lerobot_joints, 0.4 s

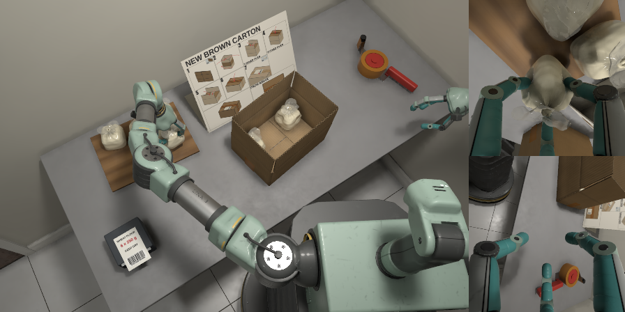R joints 93 65 -104 86 -69 73 146, 518 -321 210, 11 63 -77, 92 22 32, 66, tips 0 -41 147, 36 21 147, -35 20 146. L joints 87 53 -110 52 -94 86 -11, 543 505 96, -2 -13 -99, 94 34 -7, 53, tips 0 39 146, 33 -19 146, -24 -13 146. Torso joints 419. Base. Camera -61 309 1252, 40 -2 -92, -4 -100 0
{"right_j1.pos": 93.0, "right_j2.pos": 65.3, "right_j3.pos": -103.9, "right_j4.pos": 85.8, "right_j5.pos": -69.5, "right_j6.pos": 73.1, "right_j7.pos": 146.4, "right_grip.pos": 47, "right_thumb_x.pos": 0.0, "right_thumb_y.pos": -41.3, "right_thumb_z.pos": 146.6, "right_index_x.pos": 35.9, "right_index_y.pos": 20.9, "right_index_z.pos": 146.5, "right_middle_x.pos": -35.3, "right_middle_y.pos": 20.2, "right_middle_z.pos": 146.3, "left_j1.pos": 86.6, "left_j2.pos": 53.2, "left_j3.pos": -110.5, "left_j4.pos": 51.9, "left_j5.pos": -93.8, "left_j6.pos": 85.8, "left_j7.pos": -10.5, "left_grip.pos": 37, "left_thumb_x.pos": 0.0, "left_thumb_y.pos": 38.8, "left_thumb_z.pos": 146.3, "left_index_x.pos": 32.5, "left_index_y.pos": -18.6, "left_index_z.pos": 146.4, "left_middle_x.pos": -24.1, "left_middle_y.pos": -12.9, "left_middle_z.pos": 145.8, "t1.pos": 419.3, "forward.pos": 0.0, "left.pos": 0.0, "turn_left.pos": 0.0}

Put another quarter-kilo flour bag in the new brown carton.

{"right_j1.pos": 93.0, "right_j2.pos": 65.3, "right_j3.pos": -103.9, "right_j4.pos": 85.8, "right_j5.pos": -69.5, "right_j6.pos": 73.1, "right_j7.pos": 146.4, "right_grip.pos": 47, "right_thumb_x.pos": 0.0, "right_thumb_y.pos": -41.0, "right_thumb_z.pos": 146.7, "right_index_x.pos": 36.2, "right_index_y.pos": 20.5, "right_index_z.pos": 146.4, "right_middle_x.pos": -35.4, "right_middle_y.pos": 20.3, "right_middle_z.pos": 146.2, "left_j1.pos": 100.2, "left_j2.pos": 55.6, "left_j3.pos": -114.5, "left_j4.pos": 58.6, "left_j5.pos": -98.3, "left_j6.pos": 96.8, "left_j7.pos": -12.1, "left_grip.pos": 27, "left_thumb_x.pos": 0.0, "left_thumb_y.pos": 30.3, "left_thumb_z.pos": 144.3, "left_index_x.pos": 21.2, "left_index_y.pos": -12.3, "left_index_z.pos": 143.4, "left_middle_x.pos": -13.5, "left_middle_y.pos": -8.1, "left_middle_z.pos": 141.8, "t1.pos": 419.4, "forward.pos": 0.0, "left.pos": -0.2, "turn_left.pos": 0.0}
